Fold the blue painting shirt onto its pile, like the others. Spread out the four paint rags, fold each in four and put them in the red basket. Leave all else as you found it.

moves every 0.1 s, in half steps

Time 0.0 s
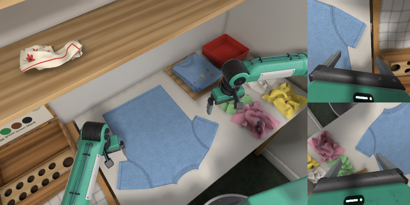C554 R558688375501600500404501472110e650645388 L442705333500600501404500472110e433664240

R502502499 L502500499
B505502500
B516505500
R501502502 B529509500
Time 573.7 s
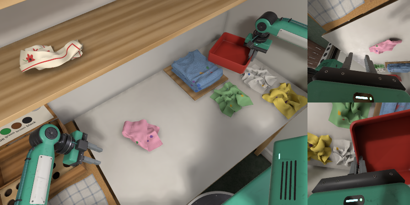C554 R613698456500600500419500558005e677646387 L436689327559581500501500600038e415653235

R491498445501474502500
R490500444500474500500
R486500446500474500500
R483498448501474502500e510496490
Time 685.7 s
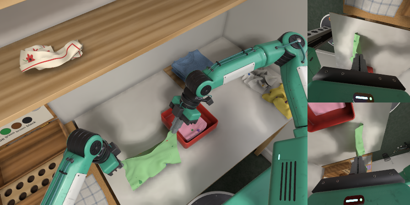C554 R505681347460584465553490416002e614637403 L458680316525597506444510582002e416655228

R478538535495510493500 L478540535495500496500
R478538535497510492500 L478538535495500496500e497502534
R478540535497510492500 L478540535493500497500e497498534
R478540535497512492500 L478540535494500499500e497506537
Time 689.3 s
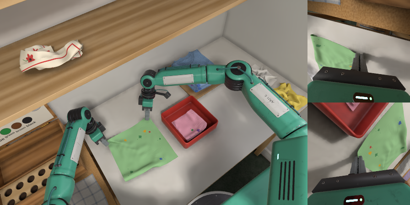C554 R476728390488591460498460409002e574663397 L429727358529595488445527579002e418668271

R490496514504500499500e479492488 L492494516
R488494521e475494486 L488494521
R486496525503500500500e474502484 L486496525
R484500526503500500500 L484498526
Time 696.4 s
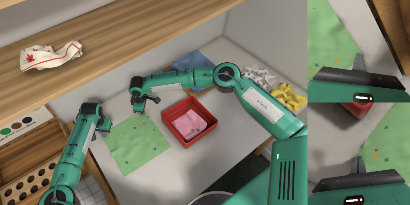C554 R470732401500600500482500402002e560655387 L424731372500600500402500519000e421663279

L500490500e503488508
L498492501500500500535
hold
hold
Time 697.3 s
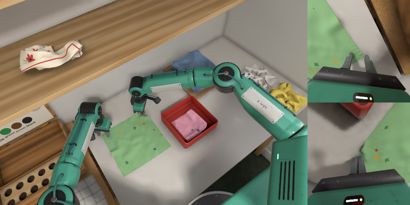C554 R470732401500600500482500402002e560655387 L423730372500600500402500519038e421662279

L503518500
hold
L504510499500500500492
hold
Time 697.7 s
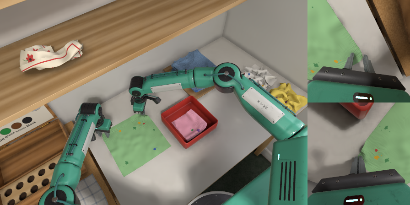C554 R470732401500600500482500402002e560655387 L424731372500600500402500519030e421663279

L503508498500500503492
L506508498
L506508498500500500492
L506508498500500500500
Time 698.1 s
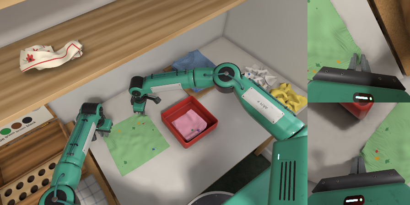C554 R470732401500600500482500402002e560655387 L424731372500600500402500519014e421663279

L505508497500500500493
L506506498500500500493
L505506497500500500495
L505504497
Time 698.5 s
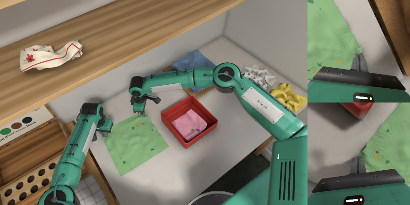C554 R470732401500600500482500402002e560655387 L425731372500600501402500519002e421663279

hold
hold
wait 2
R503494498501496504500 L503496498503504500500
R505486497500490507500 L505488497506508498500
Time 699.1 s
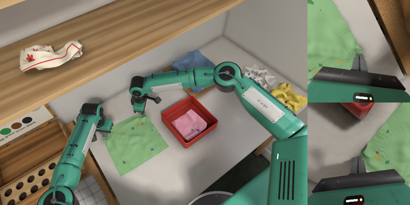C554 R470731401498600500484500401002e561654387 L425731371500600502402500521002e421663278

R505478494501484512500 L507476493510514497500
R507470490500480514500 L509468491515520497500
R509466489502478516500e537474518 L507466490517524496500
R511466487501476519500e541476520 L509466489515526494500
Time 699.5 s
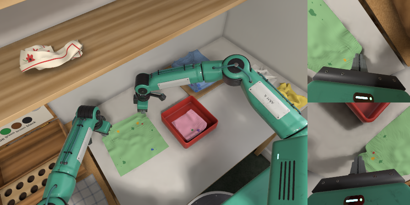C554 R471725399488599500499500400002e568649391 L426724369504599512406500535002e418662271

R510468486501474519500e541482520 L511466487517526493500
R511468485498474518500 L510468486517526493500
R513468484498474518500 L510470483517526493500
R513470484499474520500 L512472482517524493500
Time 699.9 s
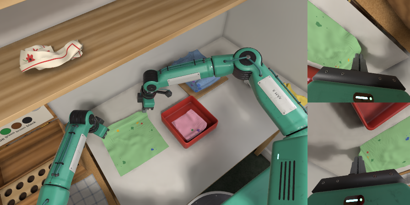C554 R473718396475597496518501402002e578646396 L428717366513597523415499552002e416662262

R513472481499474520500 L515470482517524493500
R515472480498474518500 L515472480516526491500
R515476477499474516500 L514476478514528492500e496500466
R516480474500474514500 L514480475514528495500
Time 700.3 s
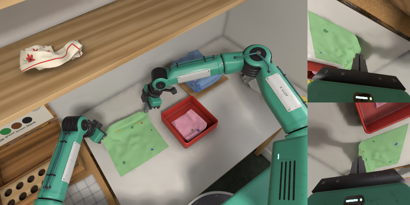C554 R475712392464593490536504407002e587647400 L430711362523593530426496568002e414663253

R518482470501474512500e526500509 L518482473513528498500
R520484469504474509500 L518484470512528499500
R520488466506472508500 L520488469509530499500
R522492465506472505500 L520492466508530501500
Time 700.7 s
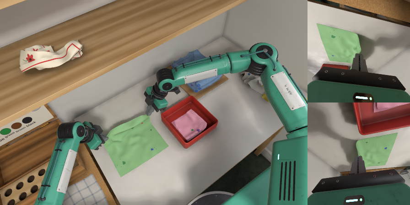C554 R478709386460591485552509415002e593647402 L433708356529590532440491580002e414665245

R524500461511478502500 L522502462509528509500
R526508460519484499500 L523508459512524516500
R525516455523484498500e495466489 L523514457511522519500
R525522453523486498500 L523518457511520519500
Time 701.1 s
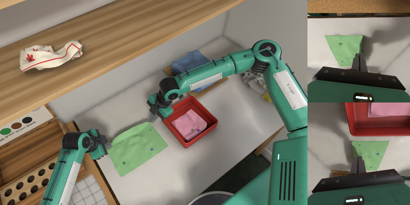C554 R484711376462592492564520426002e594643401 L438710347526590534459478589002e414666237

R525526455525490497500 L524524458511518522500e503498456
R526528460525492497500 L524528461511516522500
R526530460524492495500 L522530462511514522500
R525536463525494494500 L522536462512512521500
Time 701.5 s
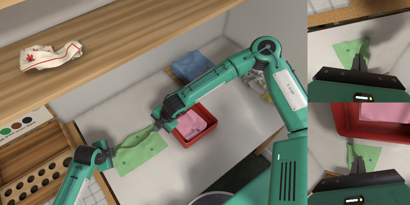C554 R489717367465593507569531435002e591636398 L443716339515591540474465590002e415667227

R523540464525496494500 L522538465512510521500
R522540465525498494500 L521540468512510521500
R521538471524502493500e448476468 L520538473511508519500
R522536475524502493500 L520536476509508516500
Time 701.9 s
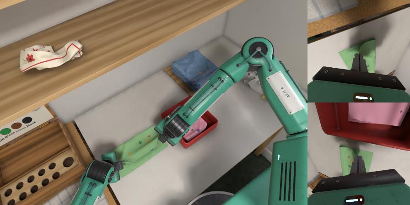C554 R493725361469592524571539442002e581631392 L447724332505588547486454588002e416669218

R516528481520502493500 L516530481506506513500
R511522487514502495500 L511522487504504509500
R508512494 L505510494
R505506497503500500500 L503504498501500502500
